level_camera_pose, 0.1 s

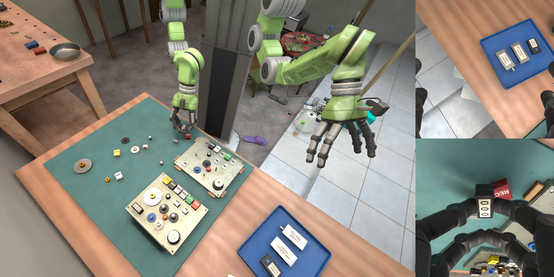R -55 615 506, -10 91 -41, 97 0 -24, 11, tips 19 -13 145, 18 14 145, -18 5 143, -18 -5 143. L 367 398 265, 15 77 -62, -97 0 -24, 126, tips 18 74 147, 18 -74 147, -18 -74 147, -18 74 147. Base. Camera 1518, 6 80 60, 100 -8 0
R486654377490591459597500476011t500500500i500500500m500500500r500500500 L592599316515577438403500476126t500500500i500500500m500500500r500500500 B500500500

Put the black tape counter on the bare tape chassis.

R488652368501591458600500502000t500525486i500464479m500472481r500528481
